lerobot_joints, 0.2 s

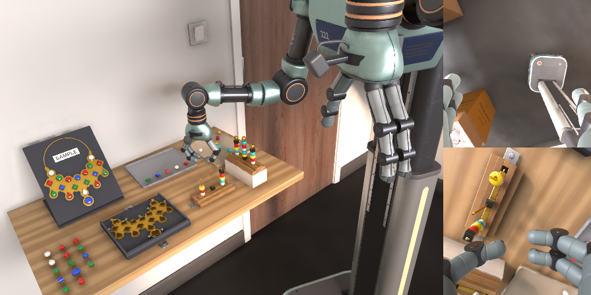R joints 3 8 98 8 -100 40, 434 -279 104, 0 0 -100, 78 -63 0, 22, tips 0 -20 129, 12 19 131, -12 19 130. L joints 16 99 129 -73 97 -52, 349 385 495, 0 0 -100, 0 -100 0, 126, tips 0 75 145, 12 -74 147, -12 -74 147. Torso joints 896. Base. Camera 630 745 739, -22 -84 -49, -95 29 -8
{"right_j1.pos": 3.0, "right_j2.pos": 8.0, "right_j3.pos": 97.6, "right_j4.pos": 8.2, "right_j5.pos": -100.5, "right_j6.pos": 40.2, "right_grip.pos": 17, "right_thumb_x.pos": 0.0, "right_thumb_y.pos": -20.4, "right_thumb_z.pos": 129.5, "right_index_x.pos": 11.5, "right_index_y.pos": 18.7, "right_index_z.pos": 130.8, "right_middle_x.pos": -11.5, "right_middle_y.pos": 18.8, "right_middle_z.pos": 130.4, "left_j1.pos": 16.2, "left_j2.pos": 99.3, "left_j3.pos": 128.5, "left_j4.pos": -72.7, "left_j5.pos": 97.0, "left_j6.pos": -51.7, "left_grip.pos": 100, "left_thumb_x.pos": 0.0, "left_thumb_y.pos": 75.1, "left_thumb_z.pos": 145.4, "left_index_x.pos": 11.5, "left_index_y.pos": -74.1, "left_index_z.pos": 146.5, "left_middle_x.pos": -11.5, "left_middle_y.pos": -74.1, "left_middle_z.pos": 146.5, "t1.pos": 896.2, "forward.pos": 0.0, "left.pos": 0.0, "turn_left.pos": 0.0}

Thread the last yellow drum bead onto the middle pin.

{"right_j1.pos": 4.0, "right_j2.pos": 16.0, "right_j3.pos": 92.5, "right_j4.pos": 16.0, "right_j5.pos": -96.3, "right_j6.pos": 37.2, "right_grip.pos": 18, "right_thumb_x.pos": 0.0, "right_thumb_y.pos": -21.1, "right_thumb_z.pos": 129.5, "right_index_x.pos": 11.5, "right_index_y.pos": 18.5, "right_index_z.pos": 130.7, "right_middle_x.pos": -11.5, "right_middle_y.pos": 19.0, "right_middle_z.pos": 130.3, "left_j1.pos": 16.8, "left_j2.pos": 97.9, "left_j3.pos": 128.5, "left_j4.pos": -73.3, "left_j5.pos": 98.3, "left_j6.pos": -51.5, "left_grip.pos": 100, "left_thumb_x.pos": 0.0, "left_thumb_y.pos": 75.1, "left_thumb_z.pos": 145.4, "left_index_x.pos": 11.5, "left_index_y.pos": -74.1, "left_index_z.pos": 146.5, "left_middle_x.pos": -11.5, "left_middle_y.pos": -74.1, "left_middle_z.pos": 146.5, "t1.pos": 896.2, "forward.pos": 0.1, "left.pos": -0.1, "turn_left.pos": 0.0}
